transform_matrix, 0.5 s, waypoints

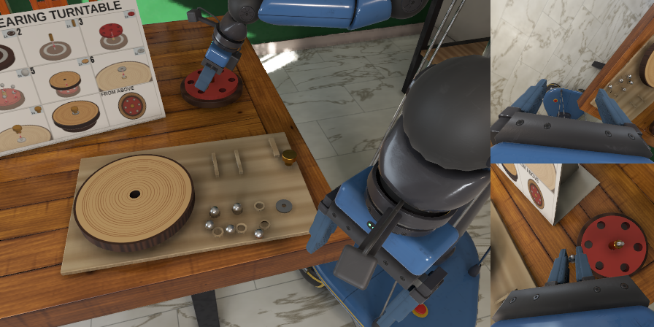R 418 -450 87, 34 -34 -87, -71 -71 0, 17. L 553 159 211, 10 -9 -99, 9 -99 10, 94. Base. Camera 760 265 584, -38 -60 -70, -84 55 -1
right matrix: 0.617 -0.707 0.345 0.418 -0.617 -0.707 -0.345 -0.450 0.487 0.000 -0.873 0.087; gripper: 0.017
left matrix: 0.991 0.086 0.101 0.553 0.095 -0.992 -0.089 0.159 0.093 0.098 -0.991 0.211; gripper: 0.094
base: 0.000 0.000 0.000

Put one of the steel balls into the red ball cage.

right matrix: 0.421 -0.877 0.231 0.376 -0.765 -0.480 -0.429 -0.563 0.487 0.004 -0.873 0.076; gripper: 0.013
left matrix: 0.991 0.086 0.101 0.553 0.095 -0.992 -0.088 0.158 0.093 0.097 -0.991 0.211
